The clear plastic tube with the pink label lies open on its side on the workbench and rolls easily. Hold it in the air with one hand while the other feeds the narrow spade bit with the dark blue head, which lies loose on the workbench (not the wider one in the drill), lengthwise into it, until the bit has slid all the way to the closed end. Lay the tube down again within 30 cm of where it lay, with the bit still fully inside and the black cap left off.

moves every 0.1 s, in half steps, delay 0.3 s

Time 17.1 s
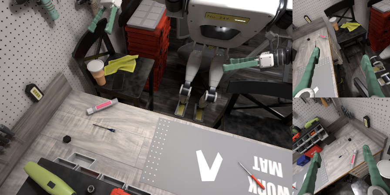C555 R441617425461551423426531559124e458596553 L587641392421552533557542571124e710640367

hold
R500494500e505488504 L500494500
R500480500e513464510 L500480500e497484501
R501462503e516446514 L500462500e493470501
R501450503e515438511 L501450503e493460501
R500452500e510444507 L502454501498500499500e497458503
R500462500e506454505 L500464500e498464504
R501468498e504460506 L498466499e499468506
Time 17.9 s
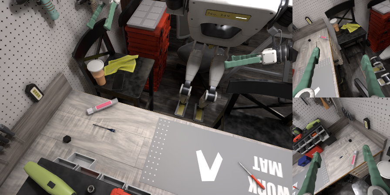C555 R441611425461551423426531559124e460589555 L587635392421552533557542571124e709637367

R501466498e504458506 L498466499e499468506
R498470499e503458503 L500472500e503470508
R498486499e501466503 L500488500502500501500e504482511
Re501484503
hold
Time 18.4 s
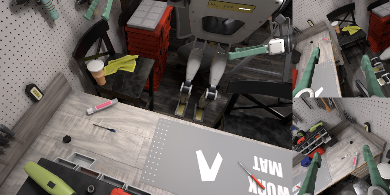C555 R441600425461551423426531559124e462575556 L587625392421552533557542570124e708626368

hold
hold
R493518492500502500460 L496504498501494498460
R485538484501506498460 L490514493503486497460
R479558475501508498460 L482524487507480494460
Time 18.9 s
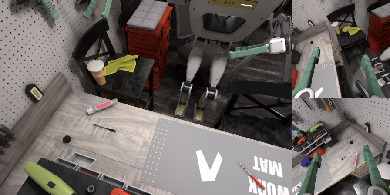C555 R440600425461551423426531559124e462571556 L587624392421552533557542571124e709624370

R472570469501510498460 L477530483510474493460
R470580464501512498460 L475534482510468493460
R470586460501512498460 L475534482510466493460
R474588457503512499460 L476536480510468493460
R474586457504514500460 L475536482510468493473
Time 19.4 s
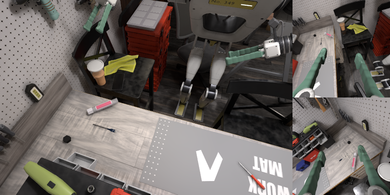C555 R435614419456552427430532564091e456574550 L582630389419554522545535582078e707626370

R477582459504514500500 L477534483510470493500e481500493
R480578462504512500500 L479530484509472495500e486486491
R484576459504512502500e482612419 L479530484509470495500e476486489
R484580453505512503500e492600413 L478534485510468493500e467484487
R485582447508514502500 L477536483510468493500e461474484
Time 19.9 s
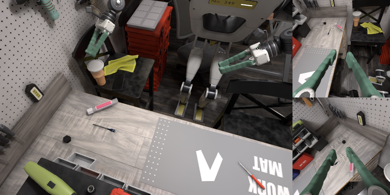C555 R428637407449555434439531573029e444595529 L576639384418558503521524595030e702629368

R485588447508514502500 L476536480510468493500e459466483
R488586446508514502500 L476536480510468492500e454462481
R491584447510514502500 L477536483510468492500e447456482
R495584445509514504500 L479538484510466492500e440454481
R494582442509514504500 L477536483510466492500e432450484
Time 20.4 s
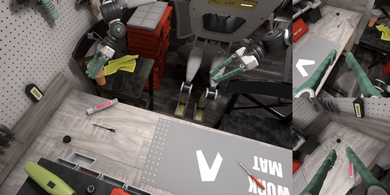C555 R424660393442559444448525581029e442623506 L569649380424563485492514599030e693623365

R494584442512514503500e535554428 L477536483510468493500e430448490
R497580441512514503500 L477536483510468493500e430446494
R501582441512514503500 L479538484510468492500e424446498
R502578439511512505500 L479536484510466492500e420448501
R502572444509512504500 L479534484510468493500e423450508
